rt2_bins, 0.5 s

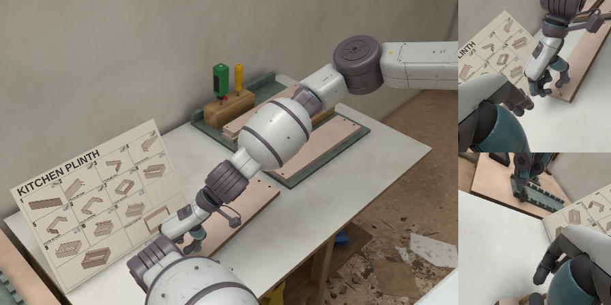R 735 257 49, 7 2 -100, 70 71 7, 5, tips 24 39 133, 27 75 135, 9 55 82. L 641 421 169, 0 0 -100, -75 66 0, 119, tips 22 14 152, 30 -130 154, 6 -130 154. Base. Camera 189 902 1078, 40 -66 -63, -85 -52 0

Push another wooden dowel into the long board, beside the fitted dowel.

0 133 134 115 128 128 128 245 128 129 128 128 128 128 128 128 134 128 128 128 128 128 128 0 128 128 128 128 128 128 128 128 128 128 128 128
